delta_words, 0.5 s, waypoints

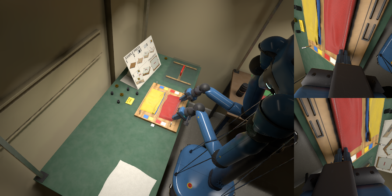R 377 1046 915, -51 83 22, -76 -56 33, 8. L 297 1046 732, -52 83 23, 76 56 -33, 4. Base. Camera 1069, 7 75 65, 100 -9 0

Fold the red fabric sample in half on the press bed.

R right 2 down 2 near 1 tipaway 0 close 3 L right 3 down 2 near 1 tipaway 0 open 2
